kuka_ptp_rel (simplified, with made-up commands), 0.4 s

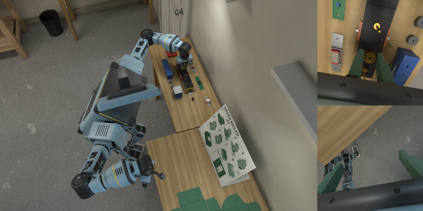R joints 42 113 12 119 121 -98 31, 349 -421 270, 0 0 -100, 0 -100 0, 110. L joints 87 87 -50 112 91 -96 -39, 409 487 102, 1 0 -100, -89 -45 -1, 24. Torso joints 350. Base. Camera 535 -773 1645, -14 50 -86, 98 20 -4

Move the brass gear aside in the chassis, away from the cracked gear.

R: PTP_REL {A1 0.01, A2 0.04, A3 0.03, A4 0.04, A5 0.04, A6 0.01, A7 0.05}
L: PTP_REL {A1 2.97, A2 -4.43, A3 3.26, A4 -0.22, A5 0.36, A6 -6.72, A7 3.46}
L: GRIP(0.4)
